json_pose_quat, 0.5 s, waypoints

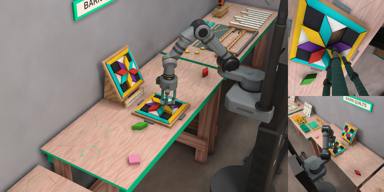R 460 256 55, 0 0 -100, -37 -93 -1, 44. Base. Camera -423 1917 1377, 44 -70 -55, -85 -53 0
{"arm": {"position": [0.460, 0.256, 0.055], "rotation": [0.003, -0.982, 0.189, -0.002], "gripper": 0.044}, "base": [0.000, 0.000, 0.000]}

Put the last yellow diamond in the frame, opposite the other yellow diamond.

{"arm": {"position": [0.460, 0.256, 0.054], "rotation": [-0.001, -0.982, 0.189, 0.002], "gripper": 0.059}}
